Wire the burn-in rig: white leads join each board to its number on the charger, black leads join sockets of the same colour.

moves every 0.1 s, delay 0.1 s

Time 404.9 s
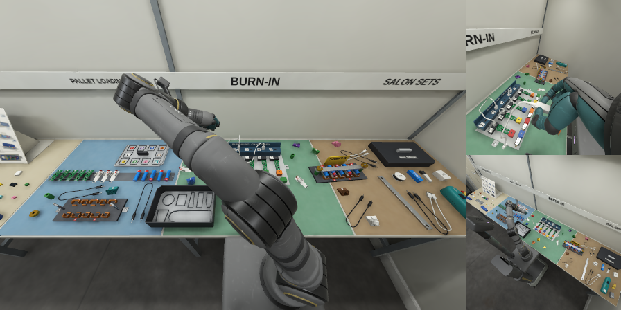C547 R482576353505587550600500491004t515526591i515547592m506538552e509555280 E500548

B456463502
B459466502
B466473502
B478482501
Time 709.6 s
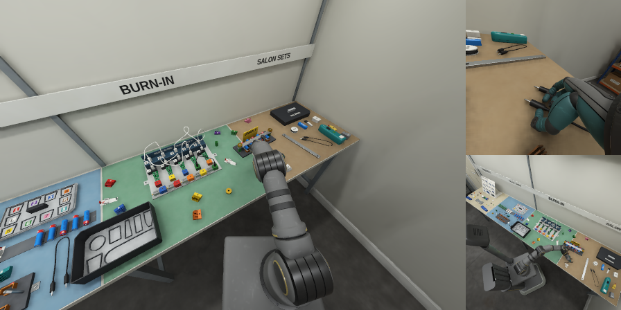C547 R566674408519584551594500465009t514524590i515555591m506536562e528592326 E500548

hold
hold
hold
hold
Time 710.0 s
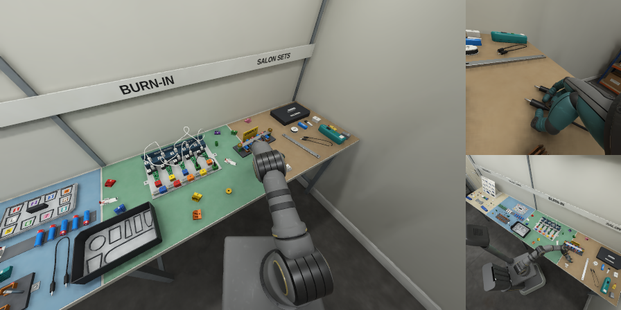C547 R566674408519584551594500465009t514524590i515555591m506536562e528593326 E500548

hold
hold
hold
R501500502t500505500i500495500
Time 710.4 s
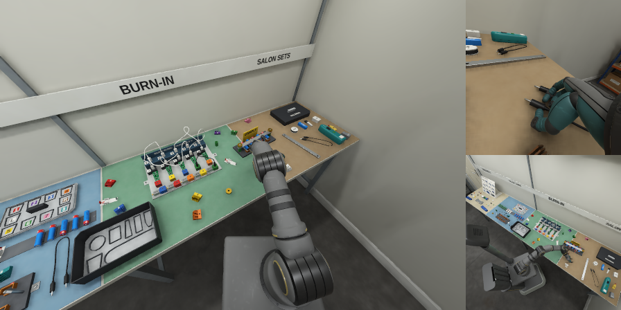C547 R566674408519584551594500465009t514524590i515555591m506536562e528593326 E500548

R502500503
hold
Ri500495500
Rt500497500i500499500
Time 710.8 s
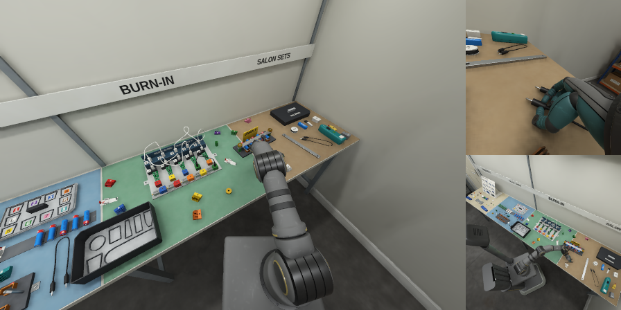C547 R566674408519584551594500465003t514528590i515550592m506536562e529593327 E500548

Rt501502498i501495497m500500499
Rt501509495i502491494m500500497
Rt501508496i501494496
Rt501506498i501495498m500500497
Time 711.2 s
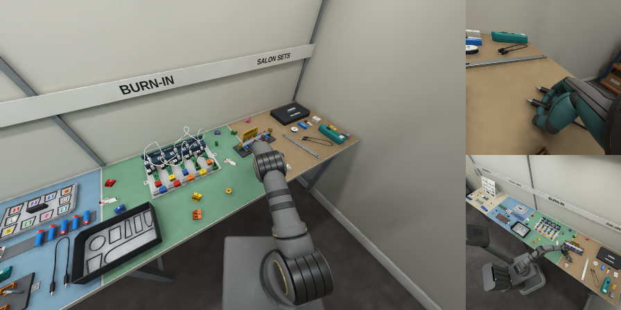C547 R566674408519584551594500465001t515528589i516547590m506536560e529593327 E500548

R500497500m500500497
R500489500e504491497
R501478500t500506498i501494498m500500497
R501464500499499501500
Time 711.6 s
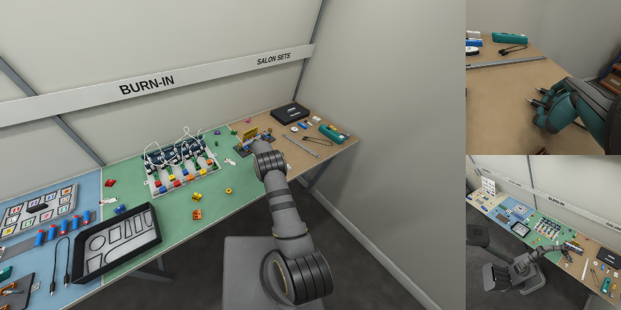C547 R566672409519584551594500465001t515528590i516548591m506536557e529592326 E500548

R501455500497498501500
R501452501492496503500t501507497m500500498
R502456501486494505500
R502460502483491507500
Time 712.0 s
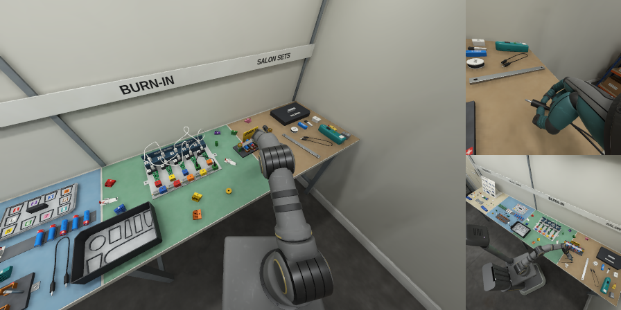C547 R566657409516587547595500468001t514528590i516548592m506536554e531584323 E500548

R502462502482489508500m500501499
R502463500483488508500
R502463498483488508500
R502464494484487509500
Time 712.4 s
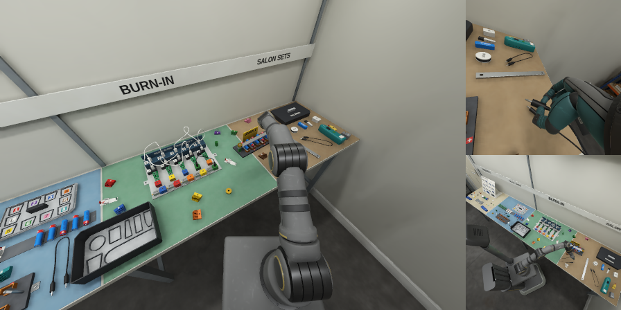C547 R566644408503596528598503480001t515528590i516548592m506537553e537580322 E500548

R502464491484486509500
R502465487485485510500
R501465484486485510500
R500467481487485510500
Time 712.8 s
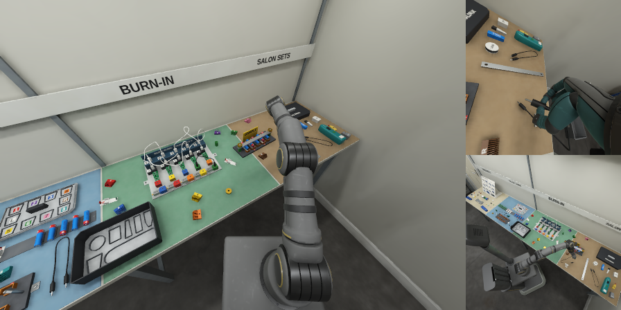C547 R566632404488599508599512496001t515528590i516548592m506537553e542577321 E500548

R499466479488484510500
R499468478488483510500t501508497i501492496
R498468477489483510500t502510496i502490495
R498468477490483510500t502508496i502492495m500501499
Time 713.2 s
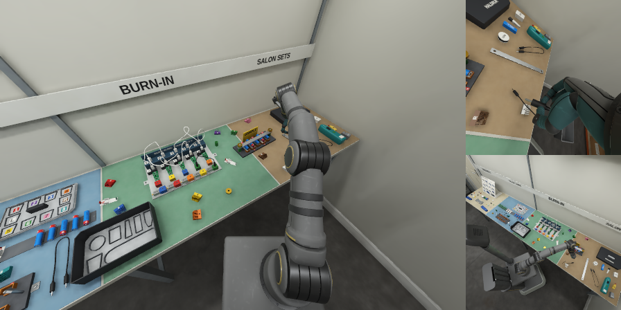C547 R565620396477597490596525513001t515528590i515547592m506537553e546572317 E500548

R496468477491483511500t501510495i501491494
R495469477491482511500t501509496i499491495
R494470477492482511500t501507497i500493496
R492471478493481510500i501494497
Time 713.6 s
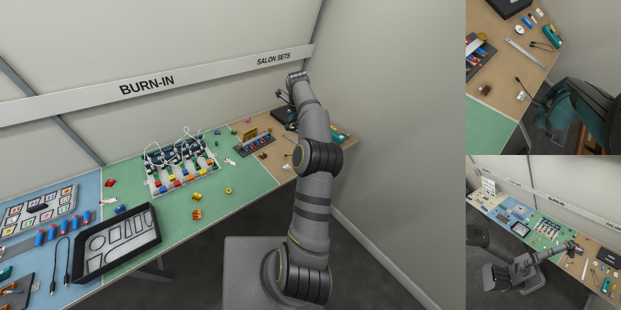C547 R563608388468591474587539529001t515528590i515547591m506538552e549568313 E500548

R491472478493481510500
R489473478494481510500
R488474478495481511500
R487475479496481511500
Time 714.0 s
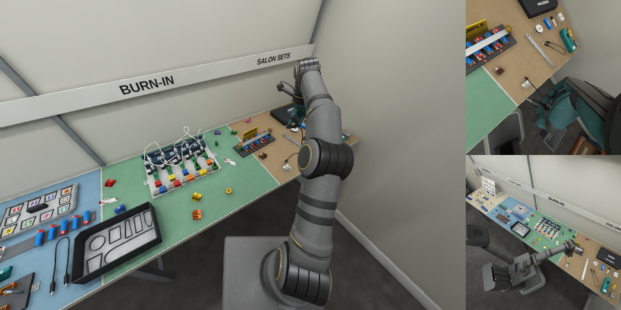C547 R560598379465584459573552545002t515528590i515547592m506538552e550565309 E500548

R487476480496481511500
R486479482496480510500
R487481484497481509500
R490488489498487507500
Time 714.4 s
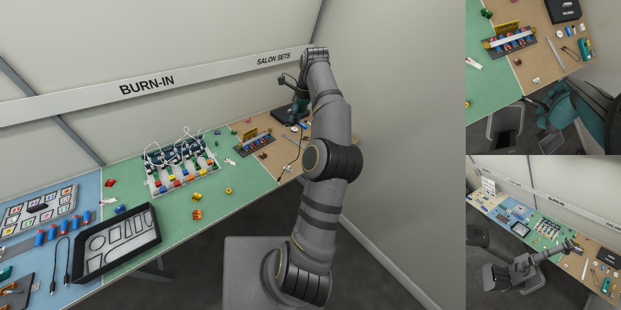C547 R555590372467578447553562558002t515528590i515547592m506538552e551562306 E500548

hold
hold
R501500500
hold
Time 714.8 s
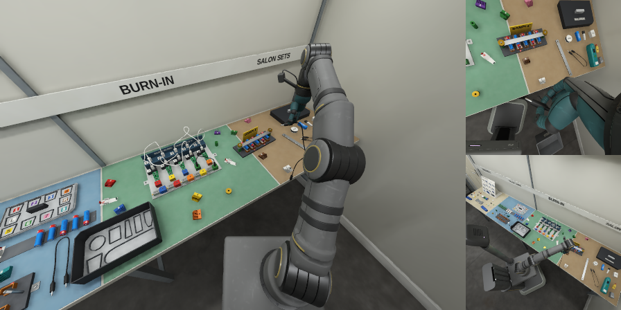C547 R553588370468576443545565561002t515528590i515547592m506538552e551561305 E500548

hold
R495495496500493503500
R489490491500486507500
R485487488500481509500
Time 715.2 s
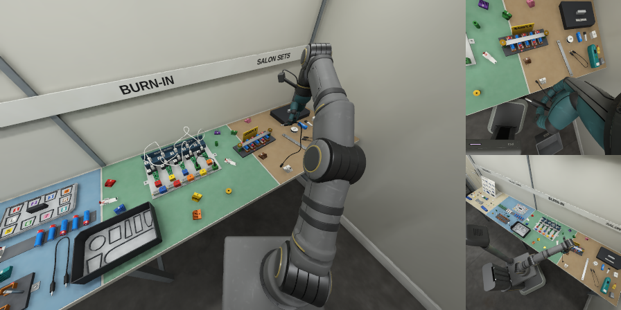C547 R552587369469575442541566563002t515528590i515547592m506538552e551561305 E500548

R484488488499480510500
R484491490500480510500
R483492492500480510500
R484493493501480510500
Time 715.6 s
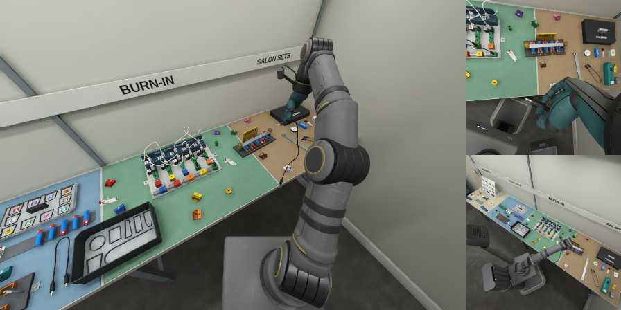C547 R546583365475572435516570570002t515528590i515547592m506538552e551560303 E500548

R484494494502480510500
R485496495502480510500
R484497496503480509500
R484498497503480509500e503501501
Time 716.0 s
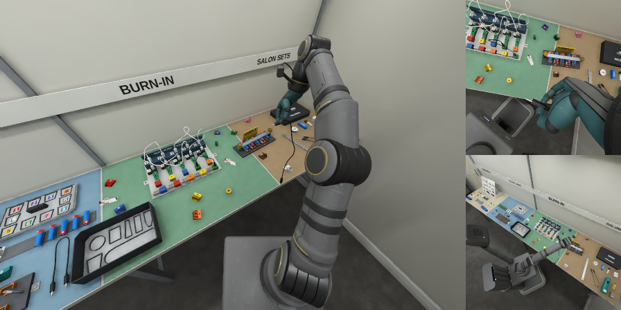C547 R541581362484570431490568572002t515528590i515547592m506538552e551559303 E500548

R484497497503480509500
R485497497503480510500
R485497497504480509500
R484498497505480509500
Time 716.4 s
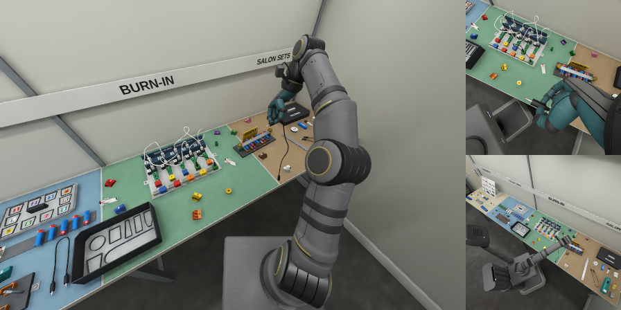C547 R535580361493572431465563569002t515528590i515547592m506538552e552560303 E500548

R484498498505480509500
R484497498505480509500
R484497498505480509500
R484497497505480509500
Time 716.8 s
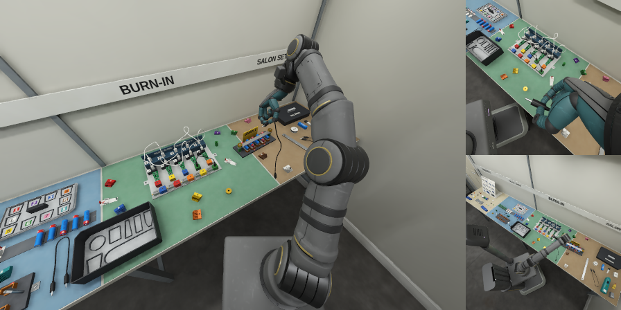C547 R530580360502576435442554561002t515528590i515547592m506538552e551560304 E500548

R484497497506481509500
R485497497506481509500
R484497498506481508500
R484497498506480508500
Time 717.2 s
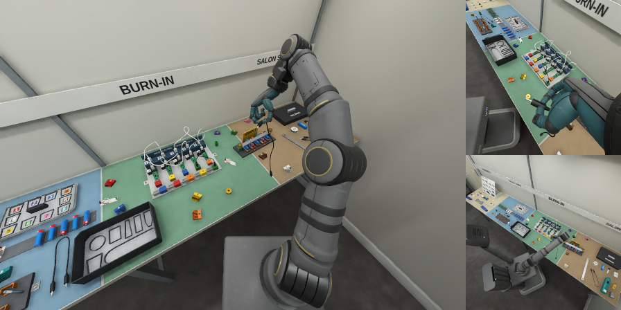C547 R524579359508581442423542548002t515528590i515547592m506538552e551560304 E500548

R483497499507480508500
R483497498507480509500
R483497496507481509500
R484497494507481509500
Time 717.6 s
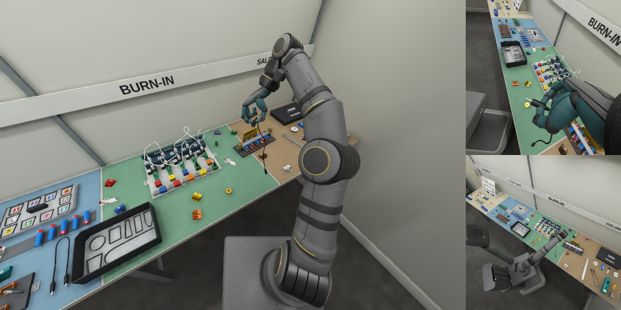C547 R518578359513587452410531530002t515528590i515547592m506538552e549561305 E500548

R484497491508481508500
R483497489508481508500
R483497487508481508500
R483497485507481509500
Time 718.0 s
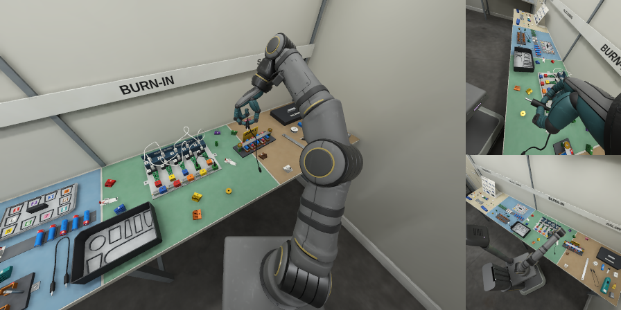C547 R512577356514592464402519510002t515528590i515547592m506538552e549560304 E500548

R484498484508481508500
R484497483508481508500
R485497483508481508500
R485497483508481509500
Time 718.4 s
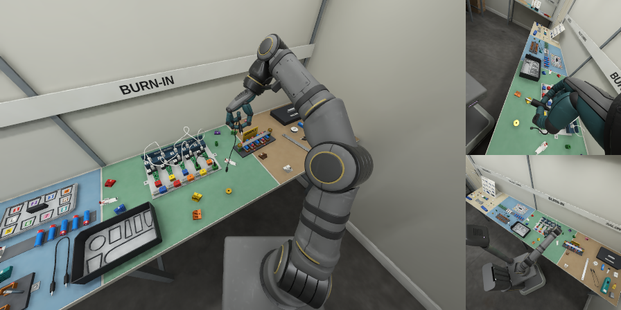C547 R506577351512596476401510488002t515528590i515547592m506538552e549557299 E500548

R485497483508481509500
R485498483508481508500e502495490
R486498484507482508500
R491498490505488505500
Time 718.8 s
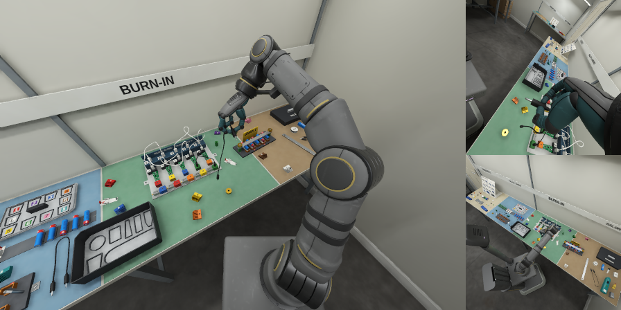C547 R500576345506599488406502465002t515528590i515547592m506538552e549554295 E500548

R496499495
hold
hold
hold
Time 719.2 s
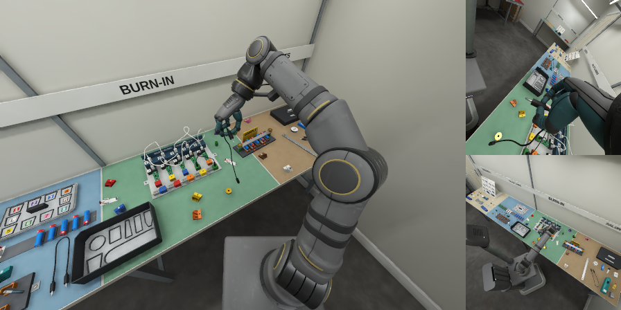C547 R498576343504600492409500458002t515528590i515547592m506538552e550553293 E500548

hold
hold
hold
hold
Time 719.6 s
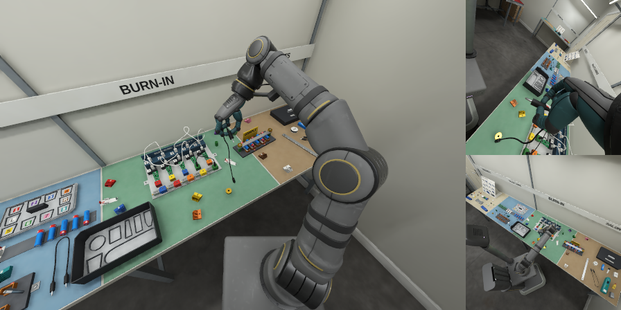C547 R498576343504600492409500458002t515528590i515547592m506538552e550553293 E500548

hold
hold
hold
hold
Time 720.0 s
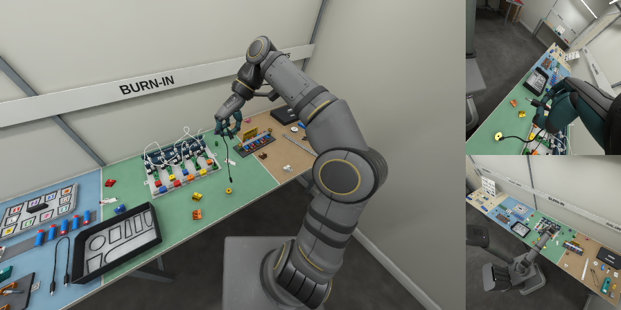C547 R498576343504600492409500458002t515528590i515547592m506538552e550553293 E500548

hold
hold
hold
hold
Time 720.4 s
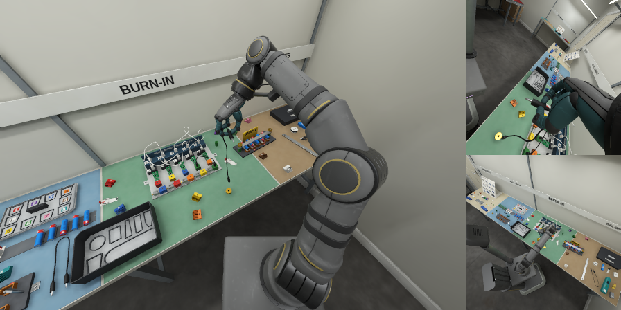C547 R498576343504600492409500458002t515528590i515547592m506538552e550553293 E500548

hold
hold
hold
hold
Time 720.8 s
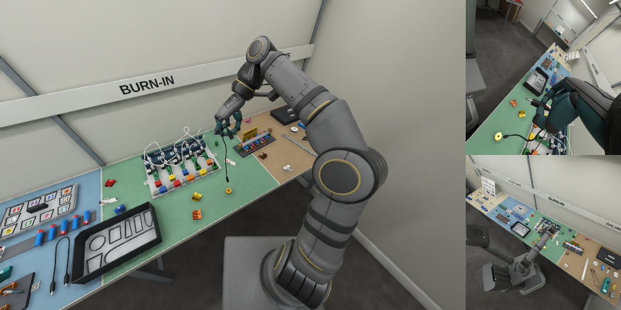C547 R498576343504600492409500458002t515528590i515547592m506538552e550553293 E500548

Rt501506498i501493496 B500501506
B500502519
R500499500 B500503535
B499504549
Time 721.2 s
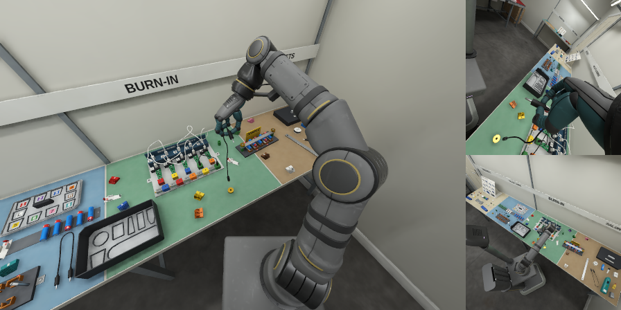C547 R498576343504600492409500458002t515528591i515547592m506538552e550553293 E500548

B499505560
B499506568
B500507573
B499507575
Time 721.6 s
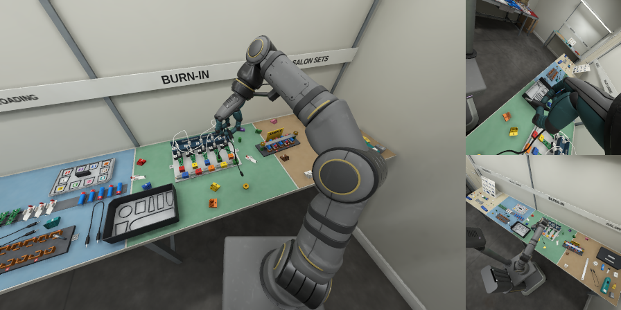C547 R498576343504600492409500458002t515528591i515547592m506538552e551553293 E500548

B499507574
B499506569
B500505561
B500504550
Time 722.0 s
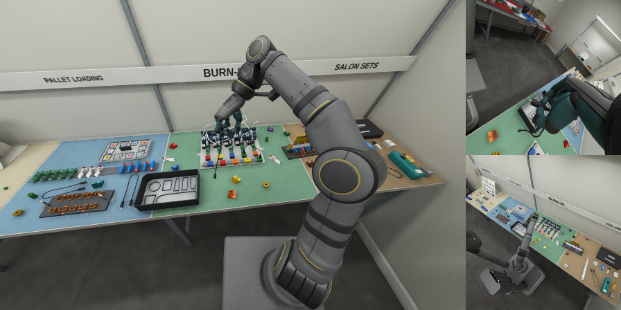C547 R498576343504600492409500458002t515528591i515547592m506538552e551553293 E500548

B500504537
B499502522
hold
hold
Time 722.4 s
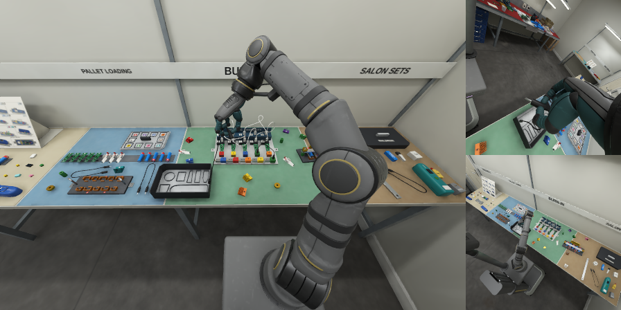C547 R498576343504600492409500458002t515528591i515547592m506538552e550553293 E500548

hold
hold
hold
hold
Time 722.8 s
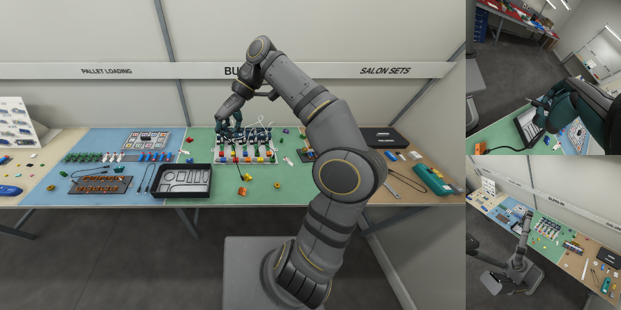C547 R498576343504600492409500458002t515528591i515547592m506538552e550553293 E500548

hold
hold
hold
hold
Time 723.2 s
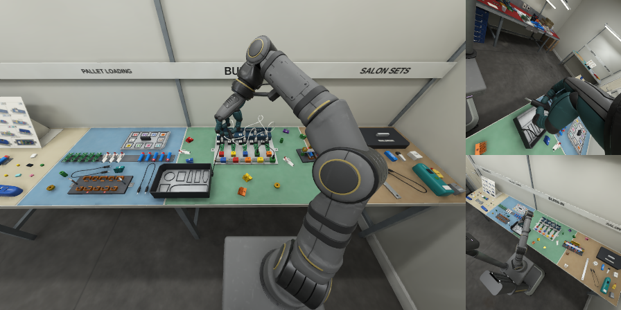C547 R498576343504600492409500458002t515528591i515547592m506538552e550553293 E500548

hold
R501510501
R500522503
R500537505
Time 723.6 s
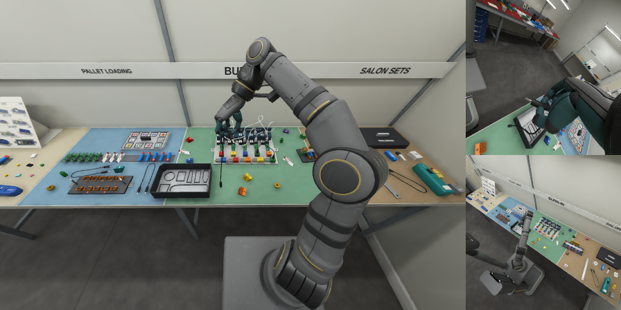C547 R498578343504600492409500458002t515528591i515547592m506538552e550553293 E500548

R500547509
R504553518t501507497
R509552529t501509496i502491495
R514546541503500501500t501511495i502490494
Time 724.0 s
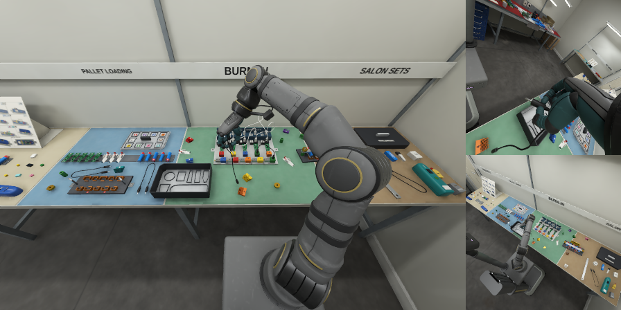C547 R498594348504600492409500458002t515528591i515547592m506538552e552554294 E500548

R518539548506501502500t501512494i502489492
R519534552511502504500t502513493i502487491
R518532553515502506500t503515492i501486490
R513533553518502507500
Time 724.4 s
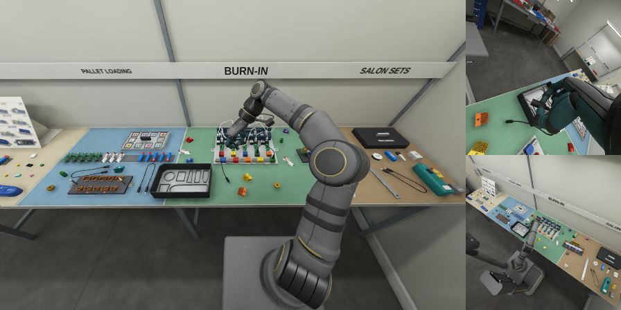C547 R504609364501600499409500459001t514528590i516547591m506538552e555562305 E500548

R508535553519502508500
R501538552519502508500
R495540550519502508500
R489541548519503508500
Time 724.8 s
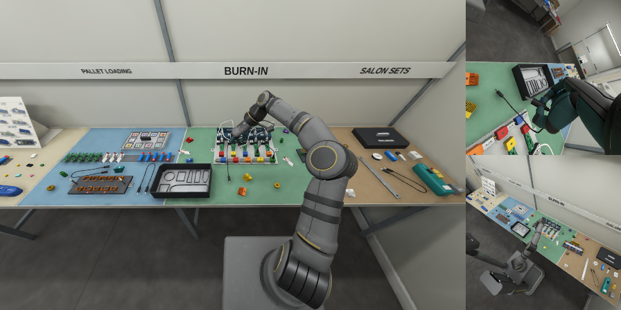C547 R506622384491597521408500461001t515529590i516547591m506538552e558570312 E500548

R487542546519503508500
R486543545519503508500
R487545544518502507500
R491545539513502505500
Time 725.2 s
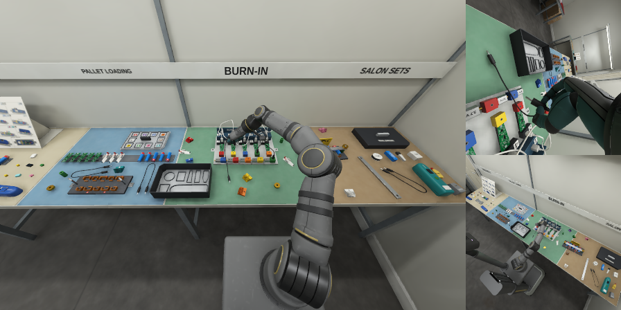C547 R501637401484589542407500464001t515529590i516547591m506538552e558581320 E500548

R495544533
R499539524
R501532516
R502522508
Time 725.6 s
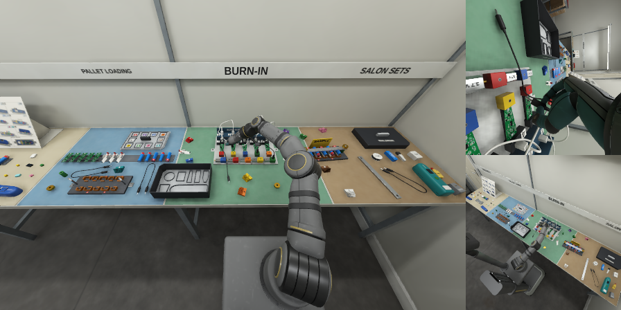C547 R499653412481585549406500465001t515529590i516547591m506538552e554595327 E500548

R501514503t501510495i502490494
R501507500t500506497i501494496
hold
R501501500t501506497
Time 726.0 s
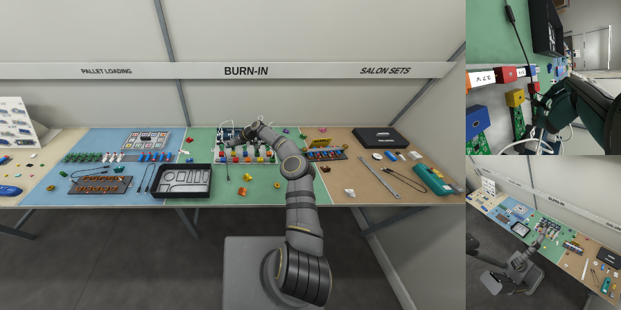C547 R499658413481585550406500465002t515528590i516547591m506538552e553600328 E500548

hold
R500500500
hold
hold
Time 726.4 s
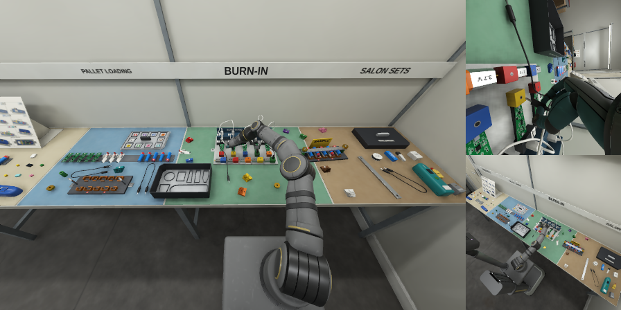C547 R499658414481585550406500465002t515528590i516547591m506538552e553600328 E500548

hold
R501499498506500502500
R502499496512500504500
R504499494516500505500
R503499493517500505500
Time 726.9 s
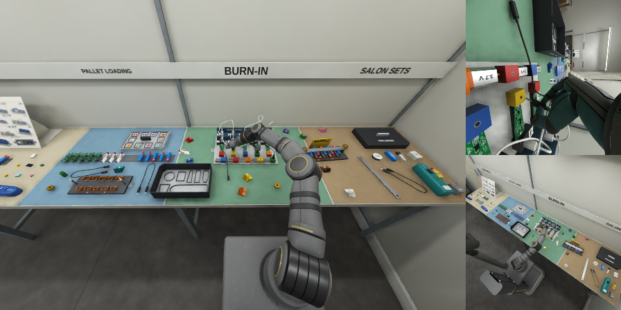C547 R499658413479580557406500465002t515528590i516547591m506538552e556599327 E500548

R503499493517500505500
R503500493517500505500
R503500494517500505500
R503500494516500505500
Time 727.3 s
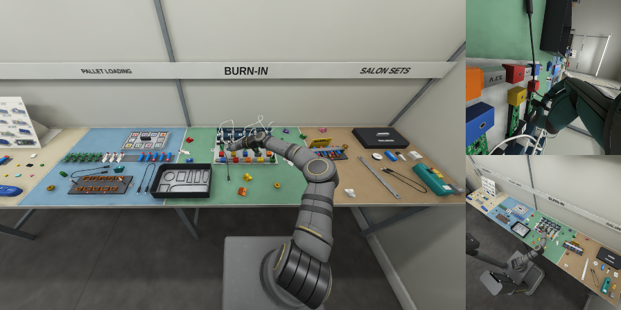C547 R500658411475564572406502466002t515528590i516547591m506538552e568598323 E500548

R502500496511500504500
R501501498
hold
hold
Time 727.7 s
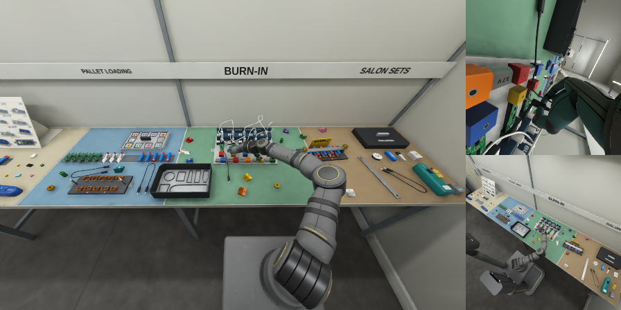C547 R501657410473554580406502466002t515528590i516547591m506538552e575603320 E500548

hold
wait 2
R500500500502500500500
R501501500
R501503500502500501500
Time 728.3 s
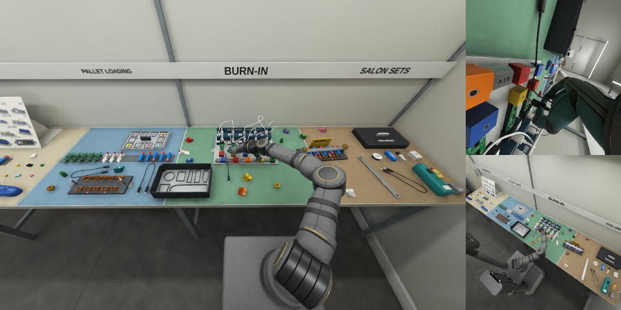C547 R501658410473553580406503466002t515528590i516547591m506538552e575604320 E500548

R500504500
R500505500
R500504500
R500504499
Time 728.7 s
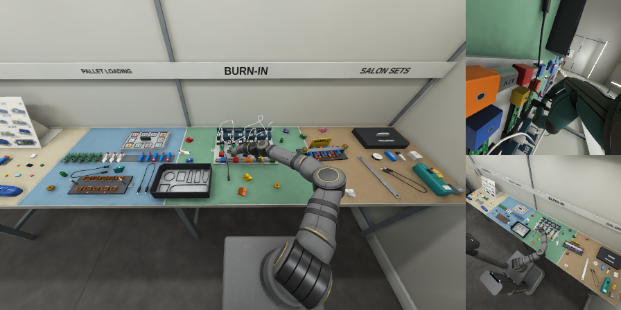C547 R501659410472552581406502466002t515528590i515547591m506538552e576606320 E500548

R501505500
R501505500
R501506500t500507497i501493497
R500506500t501509496i502491495
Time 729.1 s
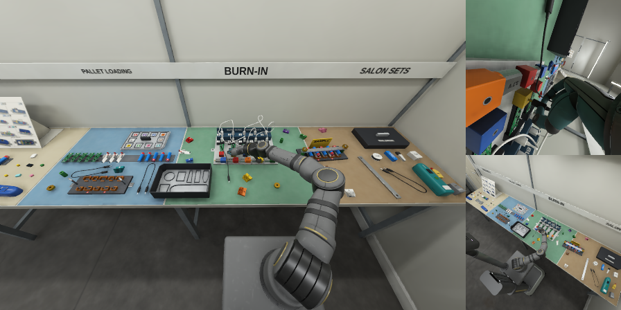C547 R501660410472552581406502466002t515528590i515547591m506538552e576607320 E500548

Rt501510496i502490495
R501504501t502511495i502488493
R501503501t502513494i502487492
Rt503514493i502485490
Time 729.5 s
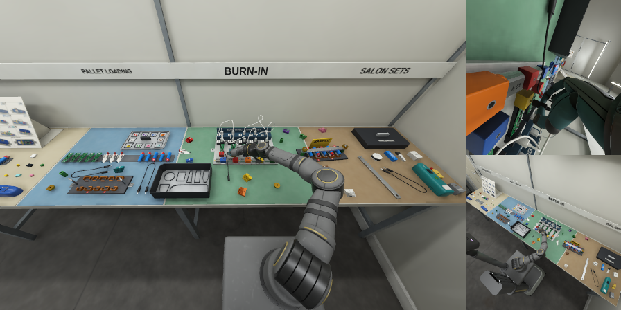C547 R501661410472552581406502466001t514529590i517548592m506538552e576608320 E500548

hold
hold
R501503500t504517491i504483488m500500501
R501504500t506525483i506477480
R501505501t507527480i507475477
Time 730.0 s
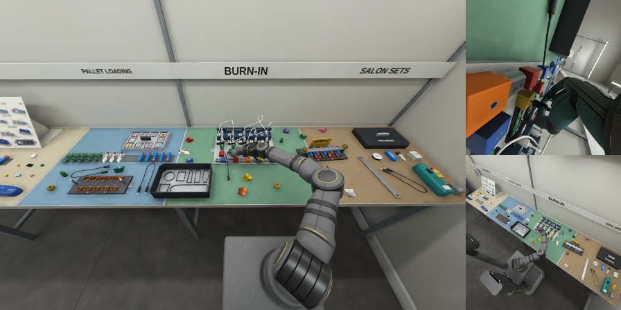C547 R501662410472552581406502466001t513529590i515548591m506538552e576608320 E500548

R501506501
R501507501t507527480i507474476
R501508501
R501509501
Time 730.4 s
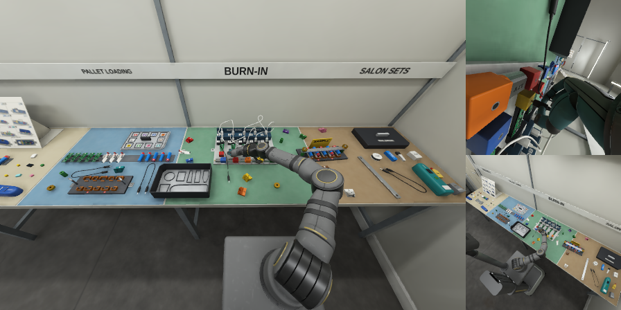C547 R501662411472552581406502466001t513530590i515548592m506538553e576608320 E500548

R501510501
R501510501
R501508501
R501509501
